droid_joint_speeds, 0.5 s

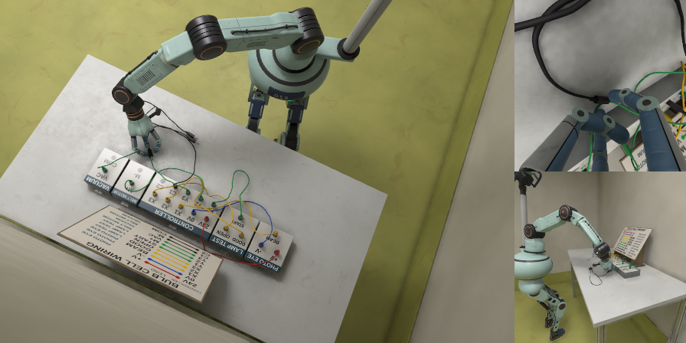R joints 64 60 72 50 59 -123, 361 -492 17, 48 27 -83, 75 37 55, 33, tips 0 28 102, 20 11 146, -19 11 147. Torso joints 269. Base. Camera 889 -211 1531, -31 8 -95, -9 99 11

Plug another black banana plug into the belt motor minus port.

[0.00, 0.04, -0.03, 0.00, -0.01, 0.00, 0.81, 0.000, 0.000, 0.000, -0.018, -0.012, -0.007, 0.000, 0.000, 0.000, 0.000, 0.000, 0.000, 0.000]
